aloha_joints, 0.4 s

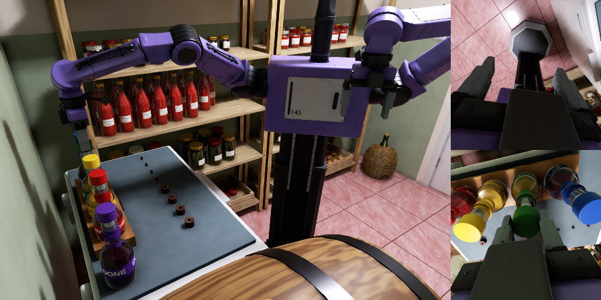R joints 131 28 -60 62 57 -87 4, 392 -707 1107, 0 0 -100, -75 -66 0, 42. L joints 155 39 65 122 -7 -103 101, 321 102 1239, 0 0 -100, 0 -100 0, 94. Torso joints 823. Base. Camera 1124 -124 1522, -87 -16 -47, -18 98 0
[2.710, 0.685, 1.131, 2.129, -0.115, -1.795, 1.762, 1.00, 2.290, 0.489, -1.051, 1.075, 0.991, -1.520, 0.076, 0.44, 0.823, 0.000, 0.000, 0.000]

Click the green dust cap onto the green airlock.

[2.710, 0.685, 1.131, 2.129, -0.115, -1.796, 1.762, 1.00, 2.283, 0.492, -1.045, 1.084, 0.988, -1.500, 0.063, 0.21, 0.823, 0.000, 0.000, 0.000]
